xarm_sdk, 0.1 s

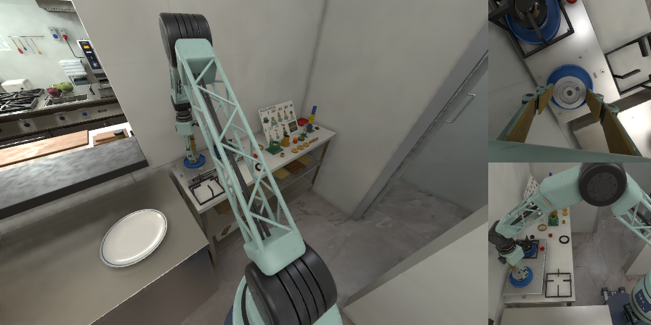R 862 -353 126, 0 0 -100, -67 74 0, 85. Base. Camera 33 142 758, 48 -62 -62, -79 -62 0
arm.set_servo_cartesian([861.8, -353.3, 126.1, -179.9, 0.0, -138.0])
arm.set_gripper_position(412)
base.move(0.0, 0.0, 0.0)

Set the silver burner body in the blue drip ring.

arm.set_servo_cartesian([862.4, -354.1, 117.1, -179.9, 0.0, -138.0])
arm.set_gripper_position(375)
base.move(0.1, 0.2, 0.0)
